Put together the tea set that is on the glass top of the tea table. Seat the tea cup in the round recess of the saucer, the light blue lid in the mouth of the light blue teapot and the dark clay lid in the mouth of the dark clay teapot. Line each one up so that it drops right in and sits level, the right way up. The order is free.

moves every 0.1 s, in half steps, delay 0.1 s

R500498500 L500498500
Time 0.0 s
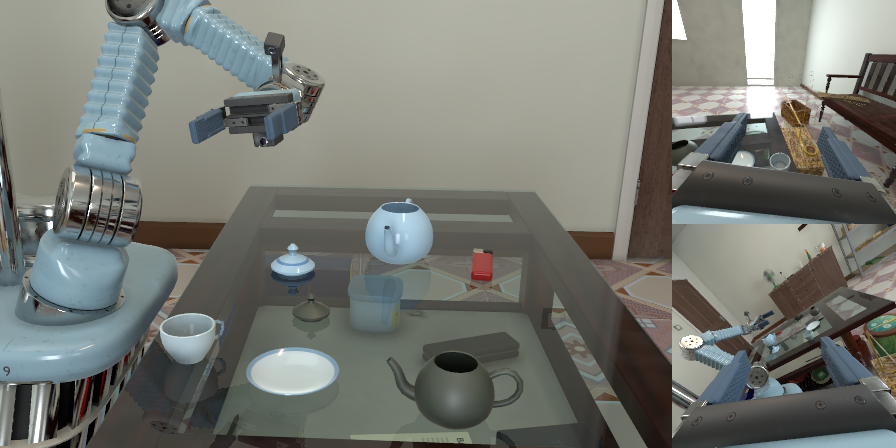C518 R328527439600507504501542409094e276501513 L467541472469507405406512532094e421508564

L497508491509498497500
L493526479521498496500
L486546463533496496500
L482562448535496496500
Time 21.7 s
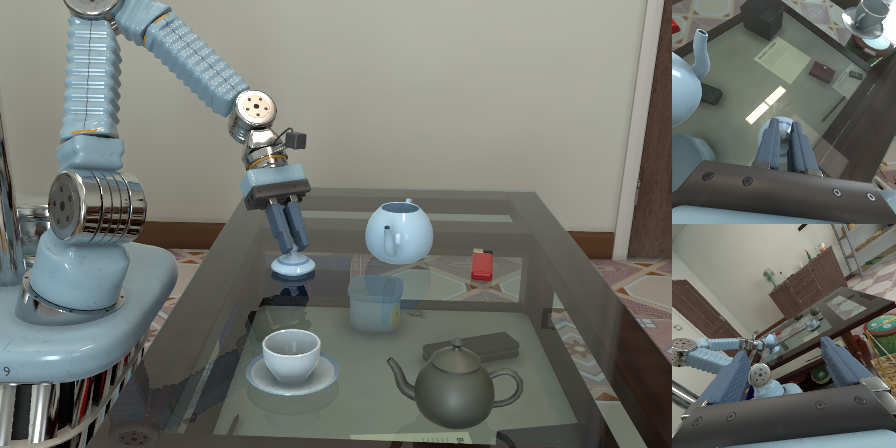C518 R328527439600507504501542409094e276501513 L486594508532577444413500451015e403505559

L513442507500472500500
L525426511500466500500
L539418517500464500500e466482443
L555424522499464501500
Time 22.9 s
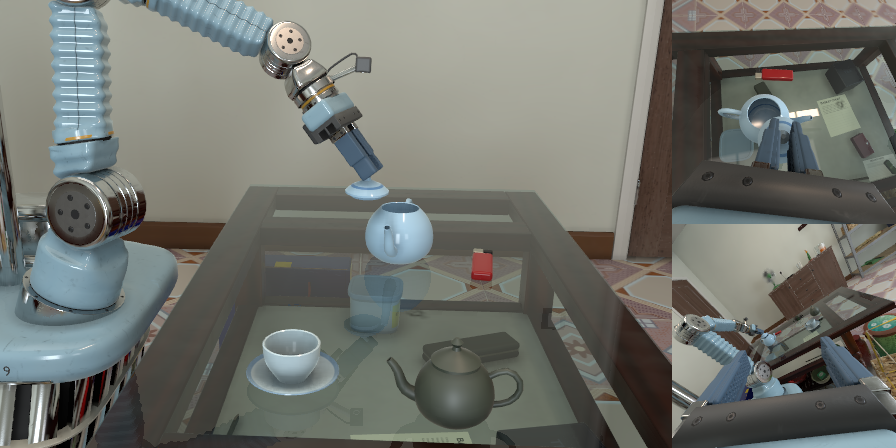C518 R328527439600507504501542409094e276501513 L517568520560577478465500406015e407494529

hold
hold
hold
L510496504500500497500
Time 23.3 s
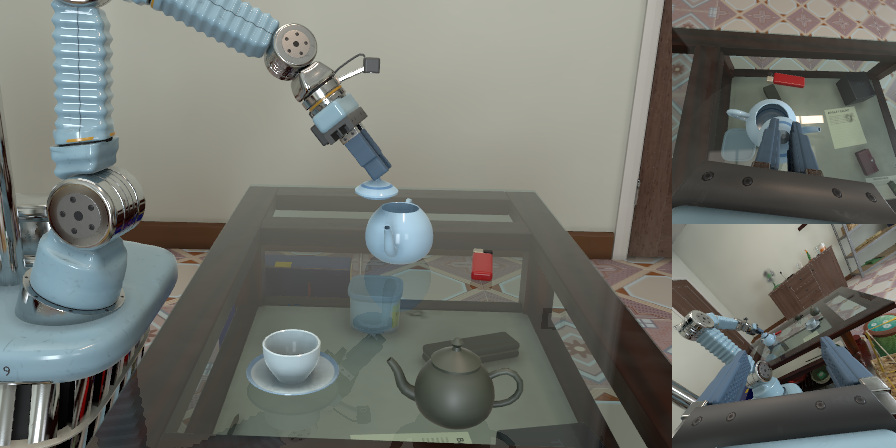C518 R328527439600507504501542409094e276501513 L520568522562577483474500403015e409494525

L521496507
L530498507
L532502507
L531508509
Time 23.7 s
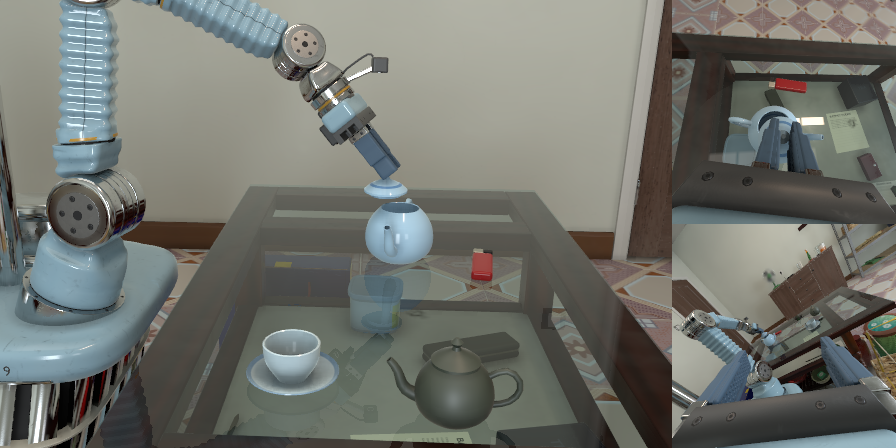C518 R328527439600507504501542409094e276501513 L524568523562576484474501403015e412494525

L527512507
L517516506
L508518503
L503518503
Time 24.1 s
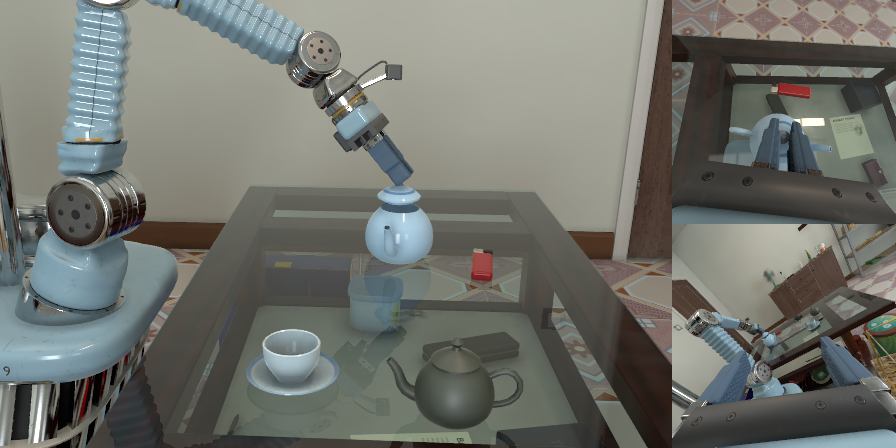C518 R328527439600507504501542409094e276501513 L529571524562576484474501403015e419495526

L500514500
L499510501
L499508501
hold
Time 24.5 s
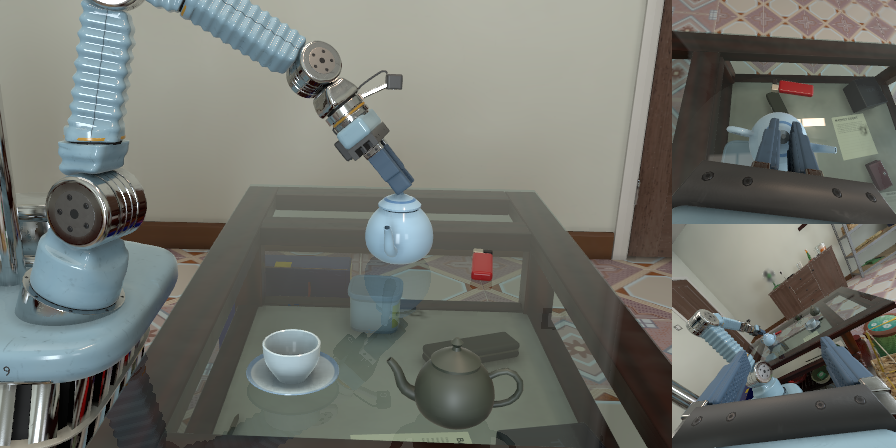C518 R328527439600507504501542409094e276501513 L529574524563576484474501403015e420495526

L500500500500500500529
hold
hold
hold
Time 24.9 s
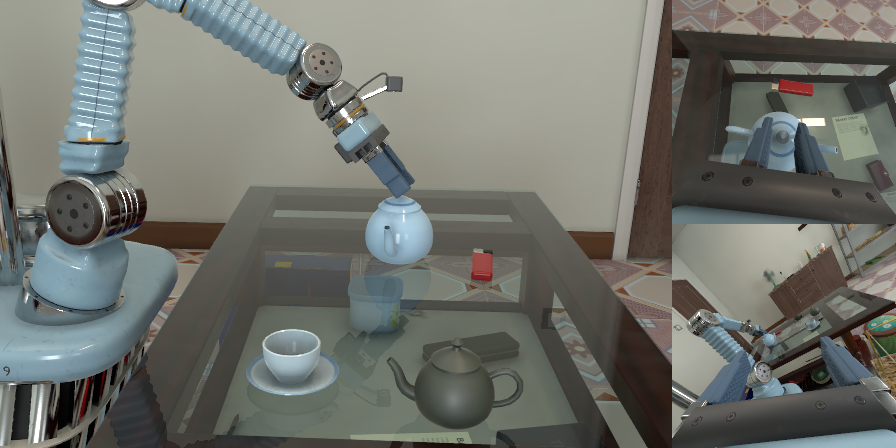C518 R328527439600507504501542409094e276501513 L529575524563576484474501403038e421495526

hold
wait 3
L499486501
L499470501500500500540
L494448503500500500540
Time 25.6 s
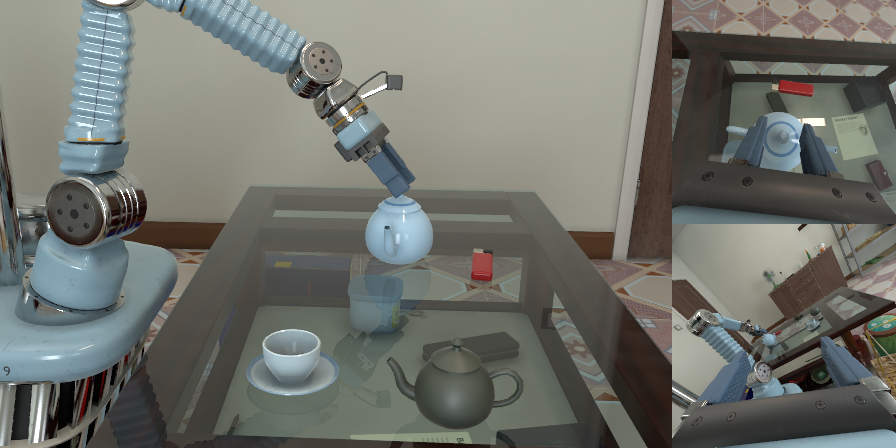C518 R328527439600507504501542409094e276501513 L529574524563576484474501403044e420495526

L489430506500500500540
L473414510500500500534
L456412512
L441430517
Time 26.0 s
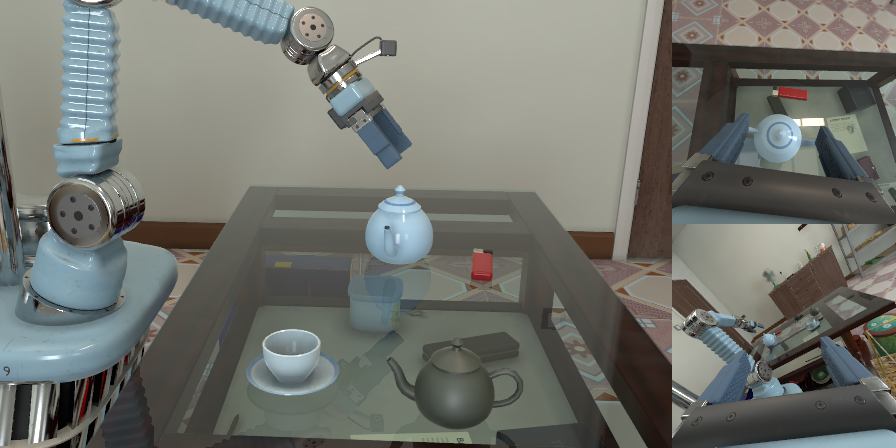C518 R328527439600507504501542409094e276501513 L525559525563576484474501403094e414494524

L433452518
L442478515
L453492512
L474500508
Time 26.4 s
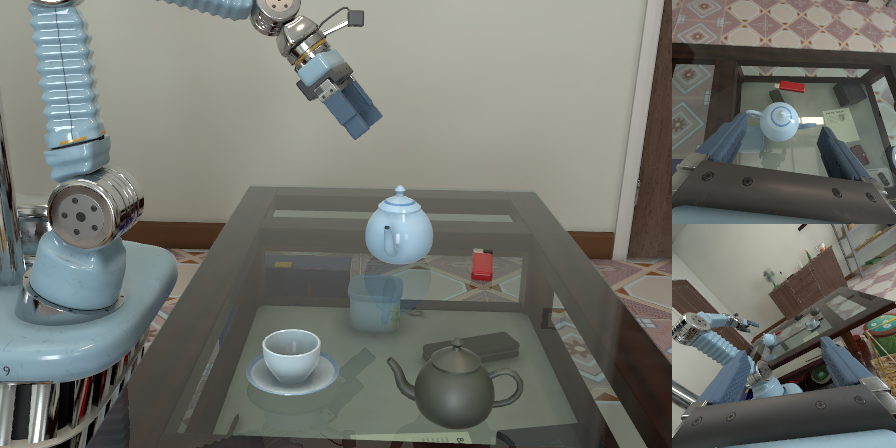C518 R328528439600507504501542409094e276501513 L513551528563576484474501403094e400494524

hold
hold
hold
hold
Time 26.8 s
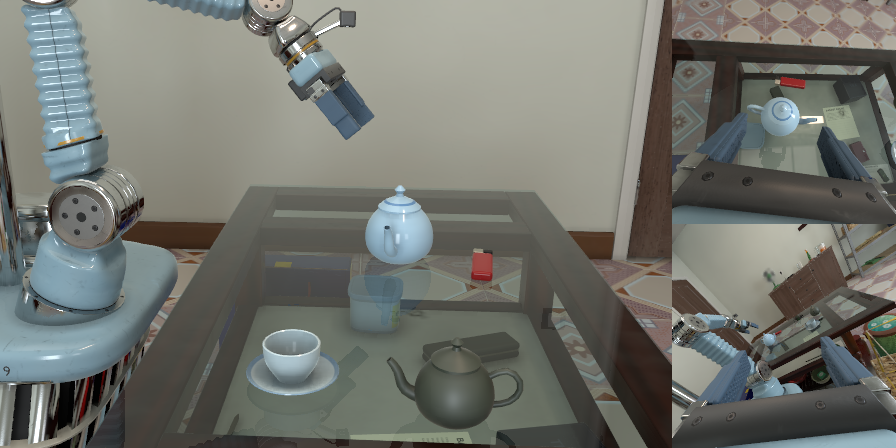C518 R328527439600507504501542409094e276501513 L511551529563576484474501403094e397495524

hold
hold
hold
hold
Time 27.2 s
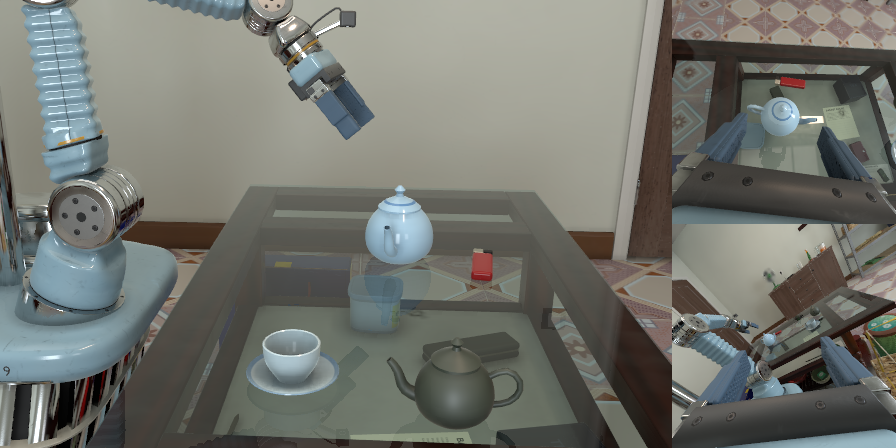C518 R328527439600507504501542409094e276501513 L511551529562576484474501403094e397495524

hold
hold
hold
hold
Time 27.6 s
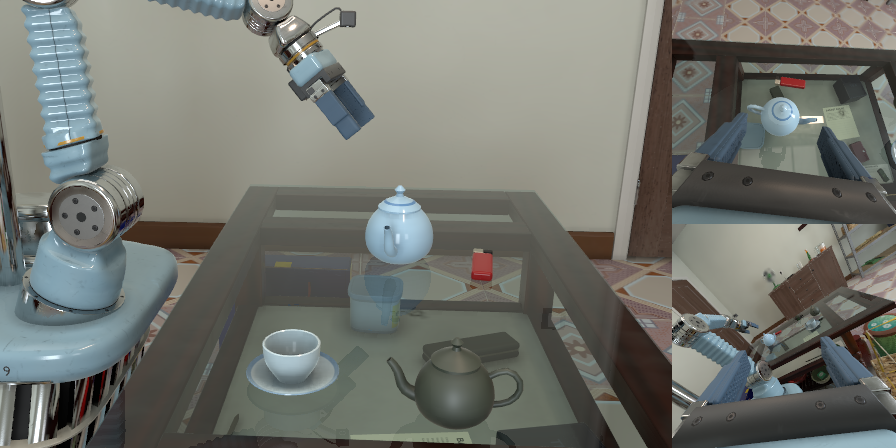C518 R328527439600507504501542409094e276501513 L511551529562576484474501403094e397495524

done
